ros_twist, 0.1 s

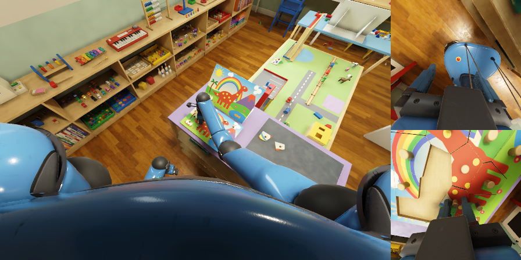R 567 16 808, 0 0 -100, -99 10 0, 28. L 216 190 726, 0 0 -100, 0 -100 0, 94. Base. Camera 93 7 1580, 46 5 -89, 11 -99 0

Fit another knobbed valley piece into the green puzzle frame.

right_twist: {linear: {x: -0.001, y: -0.003, z: 0.023}, angular: {x: 0.00, y: 0.00, z: 0.00}}
right_gripper: {position: 0.028}
left_twist: {linear: {x: 0.000, y: 0.000, z: 0.000}, angular: {x: 0.00, y: 0.00, z: 0.00}}
left_gripper: {position: 0.094}
cmd_vel: {linear: {x: 0.000, y: 0.000}, angular: {z: 0.00}}
